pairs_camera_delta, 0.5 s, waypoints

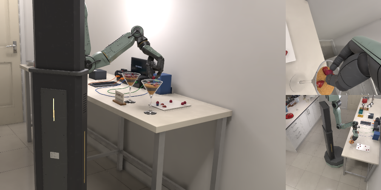R 60 -108 1660, -14 98 -11, 95 10 -29, 3, tips 20 41 148, 21 73 150, 8 53 88, -13 48 78. Base. Camera 478, 5 -97 -23

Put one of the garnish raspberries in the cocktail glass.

position x=+0 y=+15 z=+3 rotation rx=-0.1 ry=-0.4 rz=-0.1 grip=-2 thumb thumb_x=+0 thumb_y=+1 thumb_z=+0 index index_x=+0 index_y=-1 index_z=+0 middle middle_x=+0 middle_y=+0 middle_z=+1 ring ring_x=+0 ring_y=+0 ring_z=+0 | base forward=+0 left=+0 turn_left=+0.0
